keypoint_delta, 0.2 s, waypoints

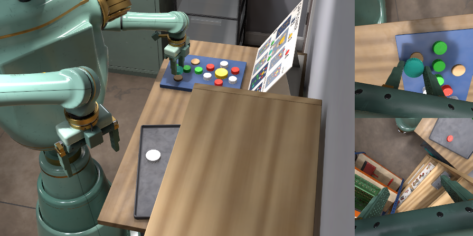R -215 870 771, 0 100 0, 80 0 61, 110. L -36 1268 1578, -1 100 -1, 53 1 85, 41. Base. Camera 1348, -2 70 72, 100 3 0

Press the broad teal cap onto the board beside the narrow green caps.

R501500500499499500499500500 L499508506494500493504501510 B500500500
